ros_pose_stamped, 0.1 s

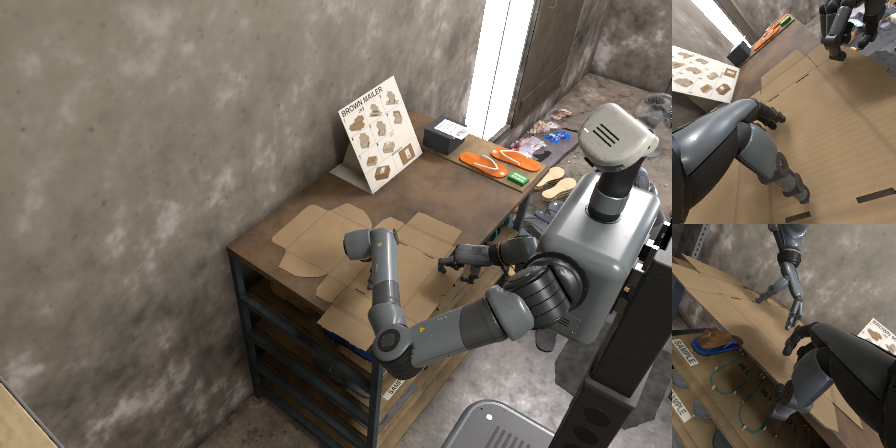R 364 -86 11, 36 12 -92, 88 29 38, 28, tips 17 16 108, 27 77 109, 6 44 75, -13 40 66. L 534 38 24, 0 0 -100, -15 99 0, 96, tips 17 13 122, 29 -106 123, 6 -107 125, -18 -107 121. Base. Camera -35 1011 1249, 44 -59 -68, -80 -59 0
right_pose: {position: {x: 0.3645, y: -0.0855, z: 0.0107}, orientation: {x: 0.572, y: 0.797, z: 0.158, w: 0.112}}
right_gripper: {position: 0.0284}
right_thumb: {thumb_x: 0.0173, thumb_y: 0.0155, thumb_z: 0.1081}
right_index: {index_x: 0.0267, index_y: 0.0769, index_z: 0.1088}
right_middle: {middle_x: 0.0056, middle_y: 0.0438, middle_z: 0.0747}
right_ring: {ring_x: -0.0131, ring_y: 0.0403, ring_z: 0.0665}
left_pose: {position: {x: 0.5339, y: 0.0380, z: 0.0245}, orientation: {x: 0.074, y: -0.997, z: 0.001, w: 0.002}}
left_gripper: {position: 0.0960}
left_thumb: {thumb_x: 0.0169, thumb_y: 0.0133, thumb_z: 0.1217}
left_index: {index_x: 0.0291, index_y: -0.1060, index_z: 0.1235}
left_middle: {middle_x: 0.0056, middle_y: -0.1066, middle_z: 0.1248}
left_ring: {ring_x: -0.0180, ring_y: -0.1070, ring_z: 0.1210}
base: {forward: 0.0000, left: 0.0000, turn_left: 0.000}

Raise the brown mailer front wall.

right_pose: {position: {x: 0.3646, y: -0.0855, z: 0.0105}, orientation: {x: 0.572, y: 0.797, z: 0.158, w: 0.112}}
right_gripper: {position: 0.0280}
right_thumb: {thumb_x: 0.0174, thumb_y: 0.0154, thumb_z: 0.1080}
right_index: {index_x: 0.0269, index_y: 0.0769, index_z: 0.1091}
right_middle: {middle_x: 0.0056, middle_y: 0.0438, middle_z: 0.0748}
right_ring: {ring_x: -0.0131, ring_y: 0.0403, ring_z: 0.0666}
left_pose: {position: {x: 0.5339, y: 0.0380, z: 0.0174}, orientation: {x: 0.074, y: -0.997, z: 0.001, w: 0.002}}
left_thumb: {thumb_x: 0.0170, thumb_y: 0.0133, thumb_z: 0.1218}
left_middle: {middle_x: 0.0056, middle_y: -0.1067, middle_z: 0.1247}
base: {forward: 0.0001, left: 0.0000, turn_left: 0.000}
